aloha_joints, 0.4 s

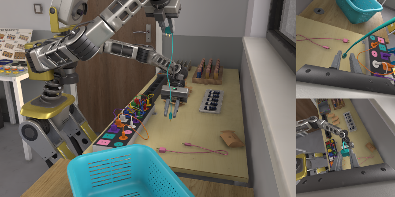R joints 107 30 -59 58 -67 102 -38, 522 -141 1203, 10 63 -77, 99 -16 0, 22. L joints 77 12 -86 60 -60 55 -57, 531 -93 856, -6 -75 -65, -100 3 5, 26. Torso joints 333. Base. Camera 699 -1176 1320, -22 91 -34, 97 23 0
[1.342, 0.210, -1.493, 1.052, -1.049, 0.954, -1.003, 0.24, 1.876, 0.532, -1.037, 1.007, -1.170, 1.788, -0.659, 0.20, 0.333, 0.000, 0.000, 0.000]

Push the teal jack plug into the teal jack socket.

[1.345, 0.206, -1.494, 1.046, -1.058, 0.949, -1.010, 0.24, 1.876, 0.532, -1.037, 1.007, -1.169, 1.788, -0.659, 0.00, 0.333, 0.000, 0.000, 0.000]
